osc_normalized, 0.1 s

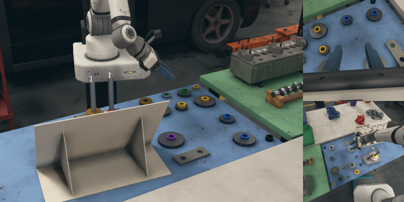R 521 210 244, 3 74 -67, 100 -4 0, 44. Base. Camera 1887 -136 902, -86 18 -48, 19 98 2

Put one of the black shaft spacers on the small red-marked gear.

[0.052, 0.153, -0.057, 0.000, 0.000, 0.000, 0.19, 0.000, 0.000, 0.000]
